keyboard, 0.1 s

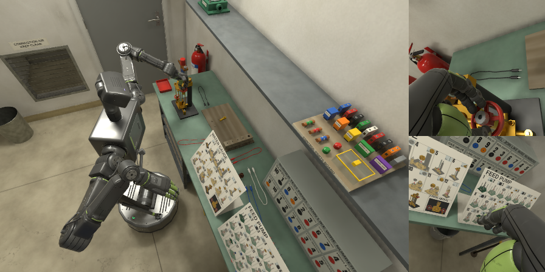R -143 908 378, 0 100 0, 100 0 -6, 96, tips 15 -12 123, 21 106 124, 4 106 125, -13 107 122, -28 104 102. L -106 998 1177, -1 100 1, -61 0 -80, 24, tips 15 -28 125, 24 -66 125, 6 -66 125, -10 -40 66, -22 -39 60. Base. Camera 2114, 3 80 60, 100 -4 0

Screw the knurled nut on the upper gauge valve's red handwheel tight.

L> f1 w1 q5
